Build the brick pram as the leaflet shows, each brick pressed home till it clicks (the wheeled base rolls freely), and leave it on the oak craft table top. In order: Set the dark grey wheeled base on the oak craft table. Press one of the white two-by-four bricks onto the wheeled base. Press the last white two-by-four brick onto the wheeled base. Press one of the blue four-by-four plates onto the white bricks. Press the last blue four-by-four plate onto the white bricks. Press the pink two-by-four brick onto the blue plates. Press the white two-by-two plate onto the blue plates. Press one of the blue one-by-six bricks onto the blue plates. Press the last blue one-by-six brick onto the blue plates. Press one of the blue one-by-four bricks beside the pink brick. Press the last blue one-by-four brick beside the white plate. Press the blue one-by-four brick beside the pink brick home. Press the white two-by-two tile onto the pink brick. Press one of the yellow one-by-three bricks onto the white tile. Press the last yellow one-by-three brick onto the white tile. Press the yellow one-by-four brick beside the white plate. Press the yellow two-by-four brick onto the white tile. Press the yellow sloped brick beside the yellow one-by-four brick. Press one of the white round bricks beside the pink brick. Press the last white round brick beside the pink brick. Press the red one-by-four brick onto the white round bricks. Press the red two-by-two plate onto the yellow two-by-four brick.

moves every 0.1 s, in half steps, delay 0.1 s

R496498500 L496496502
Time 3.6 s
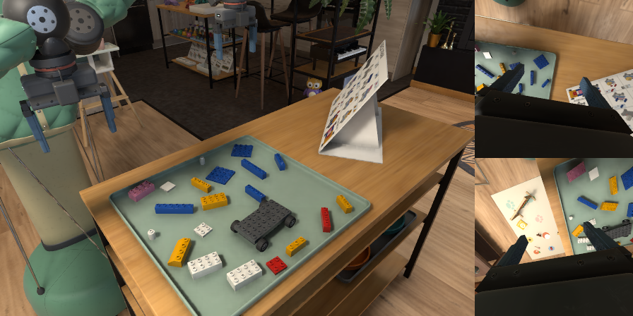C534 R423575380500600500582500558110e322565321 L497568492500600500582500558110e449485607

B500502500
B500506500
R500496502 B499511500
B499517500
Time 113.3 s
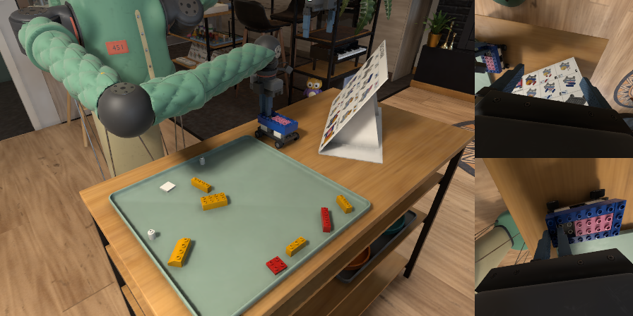C534 R521622500500600500564500423015e437571406 L571568550500600500582500558110e522485664

hold
R498508502
R498512502
R498514500
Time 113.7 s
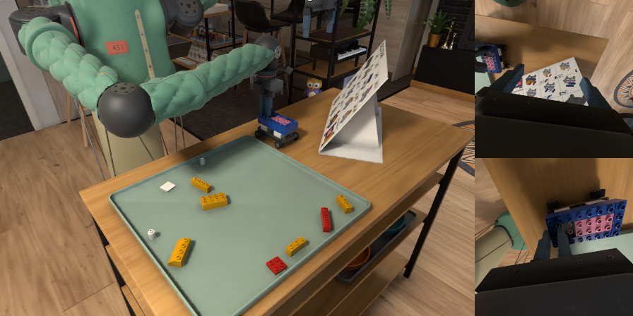C534 R521623500500600500564500423015e437571406 L571568550500600500582500558110e522485664

R498514500
hold
hold
hold
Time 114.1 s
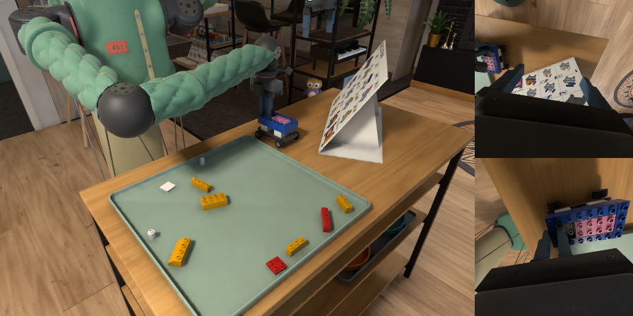C534 R521623500501600499564499423015e437571406 L571568550500600500582500558110e523485664

R496514502
R496514502
hold
hold
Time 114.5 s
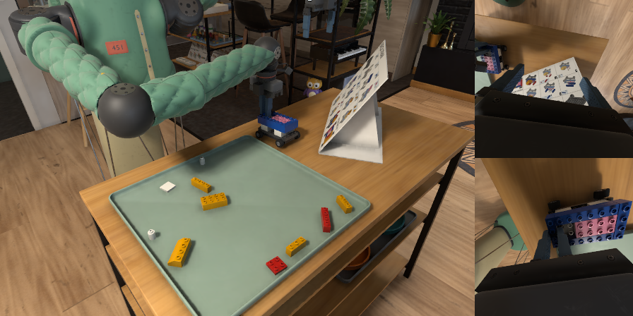C534 R521623500501600499564499423015e437571406 L571568550500600500582500558110e523486664

hold
R498504500
R498498500502500502514
R498496500502500500509
R496496502500500500500
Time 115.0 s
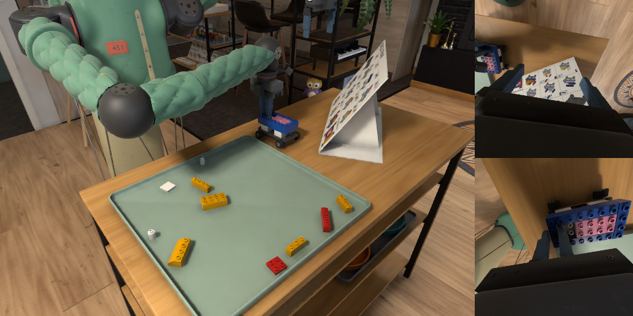C534 R521623500500600500564500423028e437571406 L571568550500600500582500558110e523486664

hold
hold
hold
R498494500
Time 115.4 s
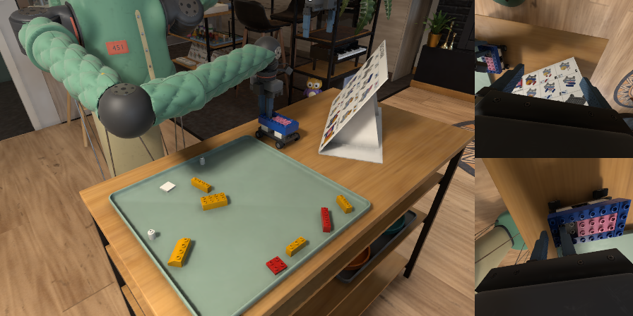C534 R521623500500600500564500423024e437571406 L571568550500600500582500558110e522485664

R498478500
R502462496e508490505
R519458476e506486503
R537466452e500488498
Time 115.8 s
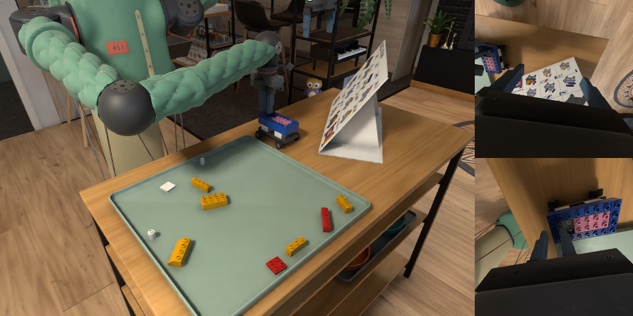C534 R522618499500600500564500423024e437569406 L571568550500600500582500558110e522485664

R547480439
R547494441
R540504450
R532506461
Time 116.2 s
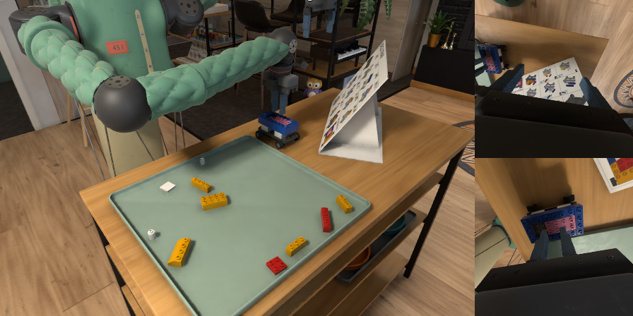C534 R532615487500600500564500423024e436567405 L571568550500600500582500558110e522485664

R519508476
R510508485
hold
R498500498
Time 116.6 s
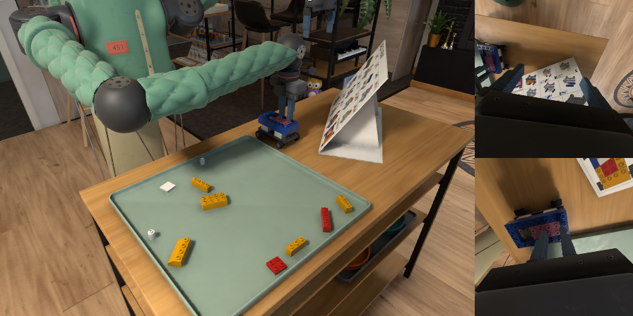C534 R536617482500600500564500423024e436567405 L571568550500600500582500558110e522485664

hold
hold
R500504498
R502510496
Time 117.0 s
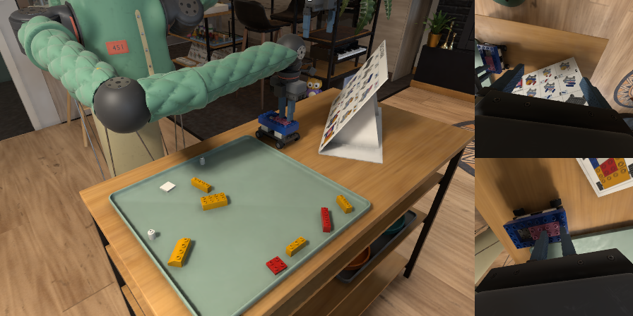C534 R536618482500600500564500423024e436567405 L571568550500600500582500558110e522485664

R500512498
R498510500
R496510502
R496512502
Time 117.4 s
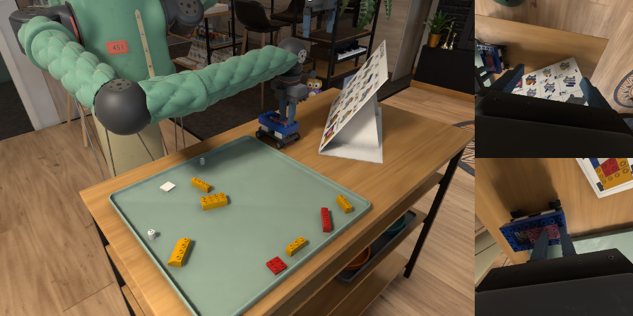C534 R537620481500600500564500423024e436568405 L571568550500600500582500558110e522485664

R498516500
R498518500
R498520500
hold
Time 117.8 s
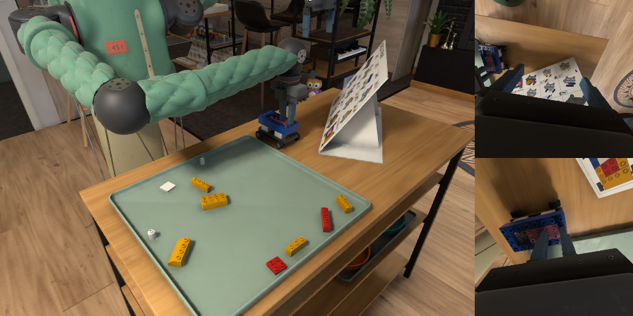C534 R537620481500600500564500423024e436568405 L570568550500600500582500558110e523485664

hold
R496520502
hold
R496514502
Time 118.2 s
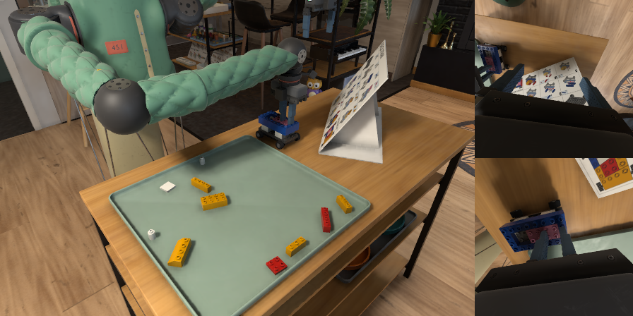C534 R537620481500600500564500423024e436568405 L571568550500600500582500558110e523485664

R496502502
R492488497
R483470492500498500500
R460466480500496500503
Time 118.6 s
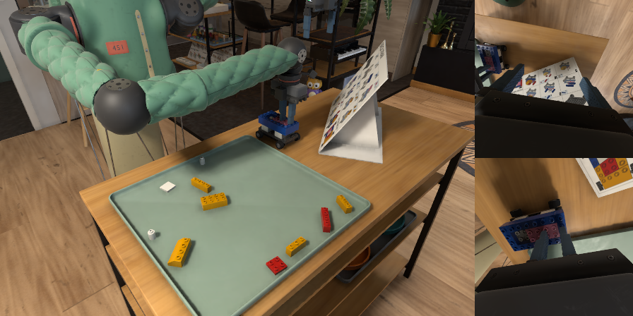C534 R536619481500600500564500423024e436568405 L571569550500600500582500558110e523486664

R432486459500496498500
R411506444500494500508
R406512440500494500500
R404510439500494500506
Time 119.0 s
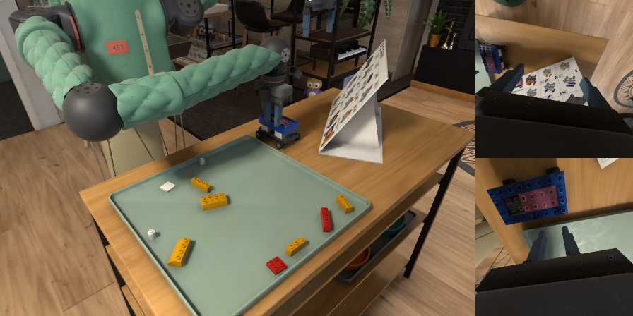C534 R522617471500600500567499426032e424567395 L570568550500600500582500558110e522485664

R406510440502492502500
R406510440500492502505
R404510439500494500500
R406508440500494500505
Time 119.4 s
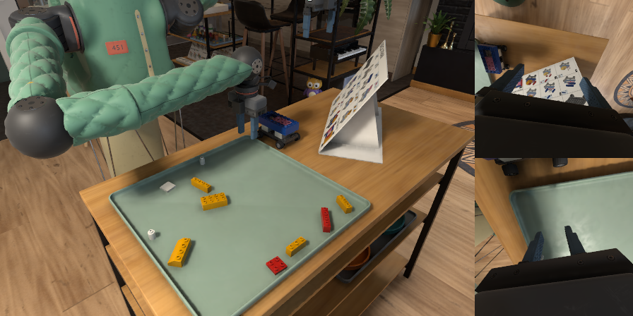C534 R502620458501600500571499430043e404568383 L571568550500600500582500558110e522485664

R406508438500494502500
R406510440500494502500
R406510440500494502500
R406510440500492502500
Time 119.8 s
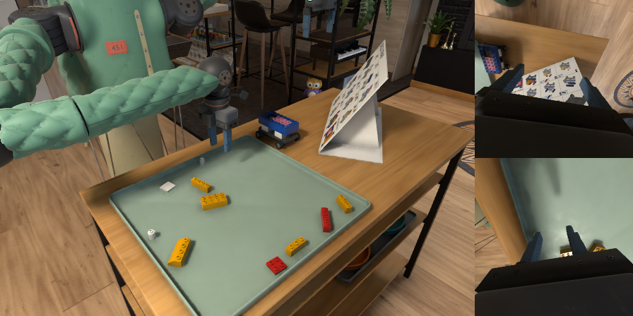C534 R482622445501600500574500433048e381568374 L571568550500600500582500558110e522485664

R404510439500492500500
R404510439500494500500
R408508442500494500500
R415508445500494502500
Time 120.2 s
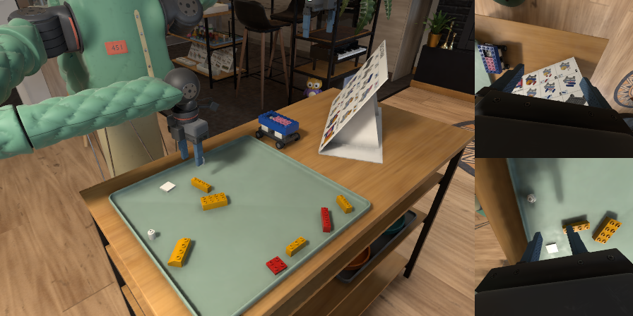C534 R462625432500600500577500437048e355569370 L571568550500600500582500558110e522485664

R430510454500496502500
R445512466500496500500
R466514478
R481512490
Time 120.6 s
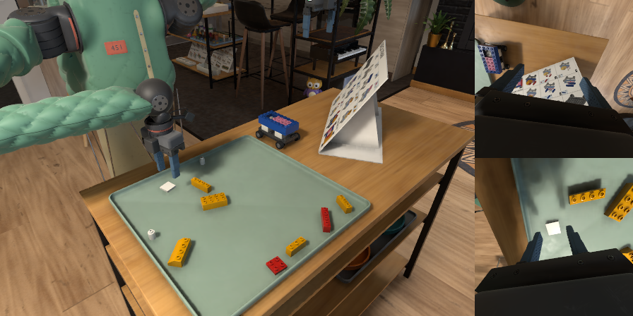C534 R449627423500600500580500440048e336569370 L571568550500600500582500558110e522486664

hold
hold
R498496500
hold
R498504500
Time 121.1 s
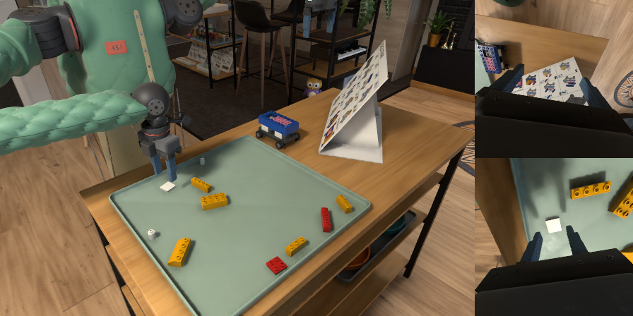C534 R448629422500600500580500440048e333569370 L571568550500600500582500558110e523486664

R498518500
R498528500
R498532500
R496530502
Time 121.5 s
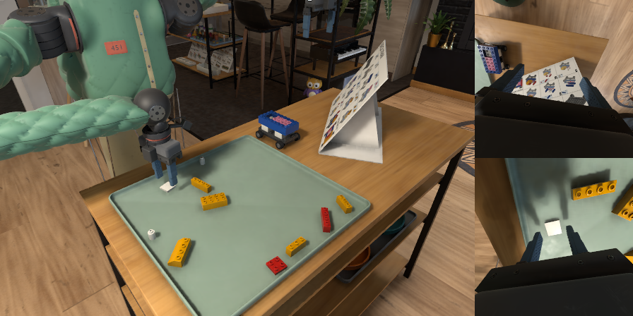C534 R448633422500600500580500440048e332571371 L571568550500600500582500558110e523486664

R496522502
R498510500
R498502500
hold
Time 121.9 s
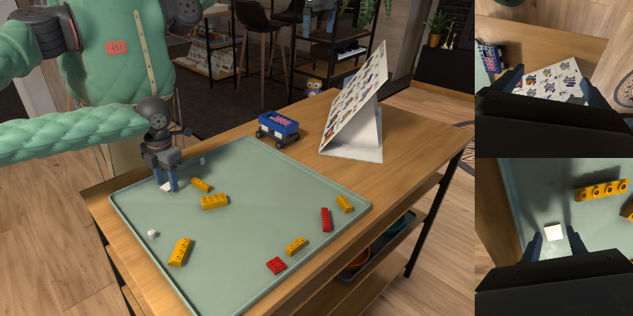C534 R447638422500600500580500440048e332574371 L571568550500600500582500558110e522486664

R498498500500500500460
R498498500500500500460
R498498500500500500460
R498498502500500500460
R498498502500500500490
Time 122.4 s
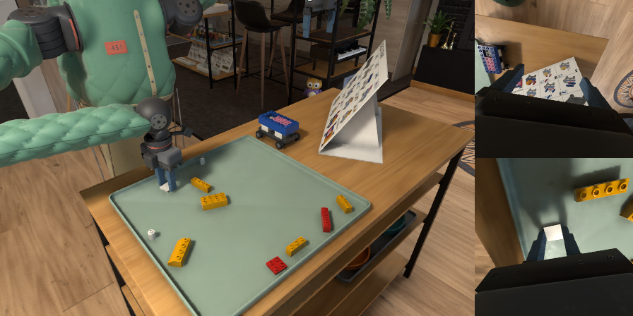C534 R447638422500600500580500440031e332574371 L571568550500600500582500558110e522486664

R498498500500500500490
R498494500500500500490
R500478502
R505460507500502500500e515478494
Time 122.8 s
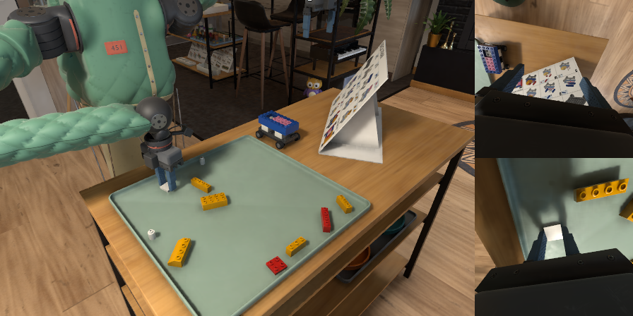C534 R448637422500600500580500440031e333574371 L571568550500600500582500558110e522486664

R529456525500504500500
R555466548500506500500
R574476560500506500500
R578480563500506500500
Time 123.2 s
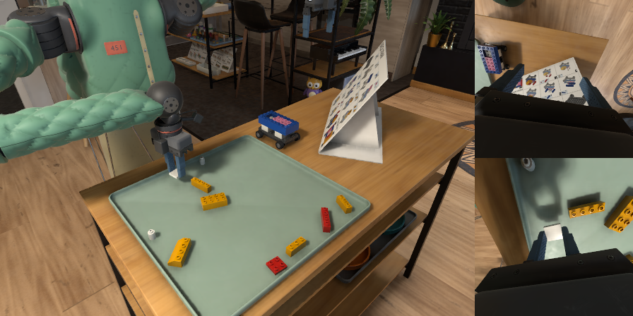C534 R456629429500600500578500437031e342571370 L571568550500600500582500558110e522486664

R578482565500506498500
R577480567500506498500e617500515
R576480564500506498500
R578480565500506498500
